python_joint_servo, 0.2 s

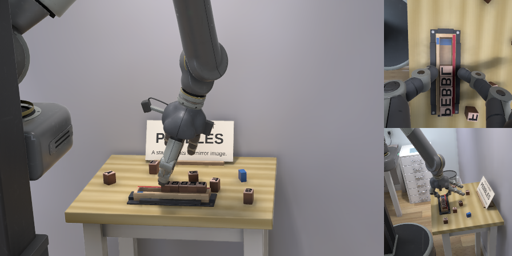R joints 60 44 24 116 -8 39 -52, 442 -209 71, 6 34 -94, 100 -3 5, 32, tips 0 -29 176, 30 126 155, 0 27 178, -30 126 155. Torso joints 808. Camera -920 -499 587, 95 16 -29, 16 -99 -3
arm.servo_j([1.046, 0.775, 0.410, 2.019, -0.137, 0.673, -0.899])
arm.gripper.move(0.032)
arm.move_thumb(0.000, -0.029, 0.176)
arm.move_index(0.030, 0.126, 0.155)
arm.move_middle(0.000, 0.027, 0.178)
arm.move_ring(-0.030, 0.126, 0.155)
torso.move(0.808)

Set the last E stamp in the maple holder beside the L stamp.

arm.servo_j([1.056, 0.756, 0.416, 2.037, -0.058, 0.644, -0.820])
arm.move_thumb(0.000, -0.030, 0.176)
arm.move_middle(0.000, 0.027, 0.179)
